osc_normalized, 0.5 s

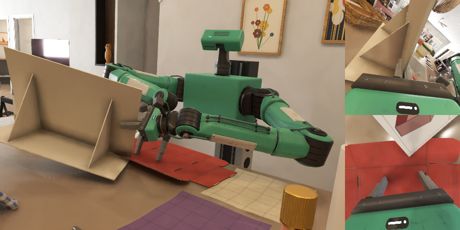R 575 77 938, 43 8 -90, 17 -99 0, 89. L 697 98 1069, 44 -88 -14, -76 -46 46, 2. Base. Camera 1220 814 1286, -70 -68 -20, -70 71 6

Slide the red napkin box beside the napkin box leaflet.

[-0.003, 0.001, 0.002, 0.000, 0.000, 0.000, -0.63, -0.005, 0.003, 0.003, 0.000, 0.000, 0.000, 1.00, 0.000, 0.000, 0.000]
